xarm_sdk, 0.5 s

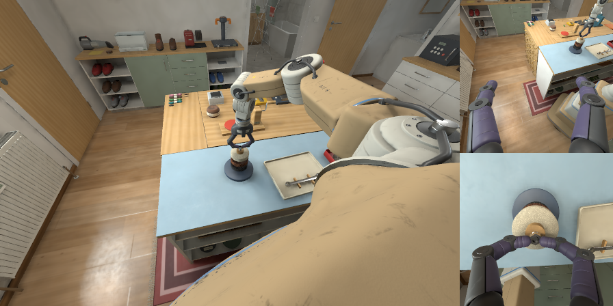R 428 -434 1023, 0 0 -100, -58 -81 0, 11, tips 0 -16 130, 0 12 130. L 296 491 1345, 55 -66 -51, -73 -67 8, 126, tips 0 75 146, 0 -74 147. Base. Head -42 48. Camera 57 -25 1584, 50 -46 -74, -67 -74 1
right.set_servo_cartesian([427.8, -433.6, 1022.7, 179.9, -0.3, -35.8])
right.set_gripper_position(77)
right.move_thumb(0.0, -16.0, 129.9)
right.move_index(0.0, 12.1, 130.4)
left.set_servo_cartesian([296.3, 491.2, 1345.2, 170.7, -59.1, -39.4])
left.set_gripper_position(850)
left.move_thumb(0.0, 74.5, 146.0)
left.move_index(0.0, -74.1, 146.5)
base.move(0.0, 0.0, 0.0)
head.move(-41.9, 48.5)

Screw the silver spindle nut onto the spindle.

right.set_servo_cartesian([428.1, -433.3, 1020.3, 179.9, -0.4, -35.8])
right.set_gripper_position(0)
right.move_thumb(0.0, -11.0, 127.0)
right.move_index(0.0, 3.1, 125.5)
left.set_servo_cartesian([296.6, 490.9, 1345.1, 170.6, -59.1, -39.4])
